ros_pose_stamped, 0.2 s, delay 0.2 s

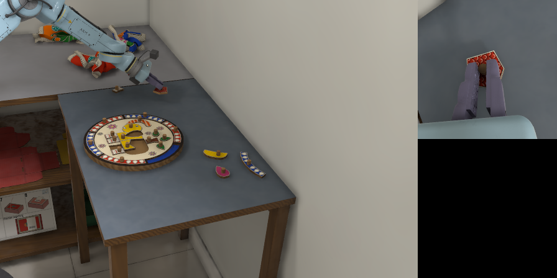R 761 206 71, 74 -30 -60, -38 -92 -1, 10. Base. Camera 292 -1278 831, 35 77 -53, 92 -38 6
pose: {position: {x: 0.7613, y: 0.2060, z: 0.0706}, orientation: {x: 0.877, y: -0.175, z: 0.440, w: 0.084}}
gripper: {position: 0.0104}
base: {forward: 0.0000, left: 0.0000, turn_left: 0.000}

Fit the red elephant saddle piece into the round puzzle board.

pose: {position: {x: 0.7191, y: 0.1382, z: 0.0702}, orientation: {x: 0.842, y: -0.305, z: 0.419, w: 0.154}}
gripper: {position: 0.0000}
